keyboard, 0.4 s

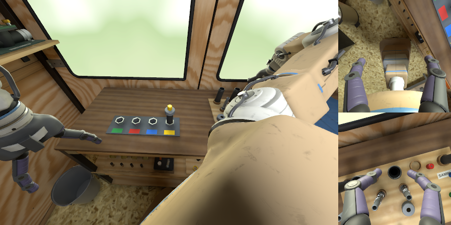R 546 387 619, 17 88 44, 93 0 -36, 55, tips 0 -36 146, 0 36 146. L -255 289 115, 0 100 0, 62 0 79, 126, tips 0 75 146, 0 -74 147. Base. Head -52 45. Camera 542, 0 71 70, 100 0 0

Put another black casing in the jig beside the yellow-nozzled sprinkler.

R> d1 f20 q1 x10 thumb 0 5 0 index 0 -6 0
